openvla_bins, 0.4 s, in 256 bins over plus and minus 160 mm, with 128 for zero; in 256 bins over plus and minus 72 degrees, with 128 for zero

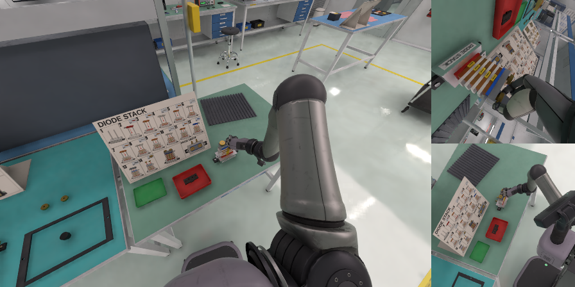R 76 -23 714, -15 -45 88, -99 12 -11, 6, tips 11 28 103, 13 55 104, 6 38 53, -9 36 47. Base. Head -18 52. Camera 673, 0 -61 -79

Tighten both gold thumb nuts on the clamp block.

128 126 130 128 128 128 0 128 128 128 128 128 128 128 128 128 128 128 128 128 128 128 128 128
